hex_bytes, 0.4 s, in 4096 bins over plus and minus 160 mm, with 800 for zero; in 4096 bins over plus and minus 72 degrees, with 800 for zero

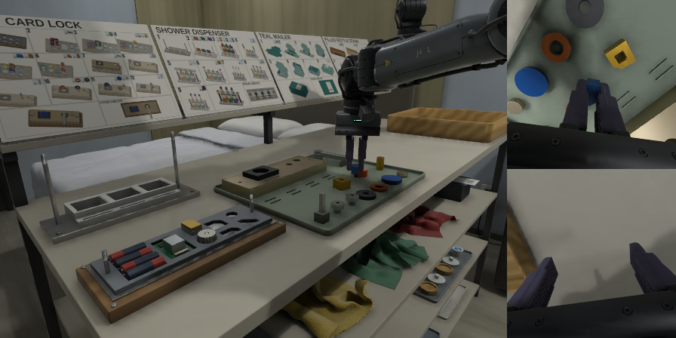R 494 49 1113, 0 100 0, -73 0 -69, 94. L 232 222 740, 0 100 0, -96 0 29, 15. Base. Camera 271, -1 29 96, 100 3 0

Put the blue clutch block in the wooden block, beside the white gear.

800800800800800800000AAB96F6107FA7FF86DEA2800800800
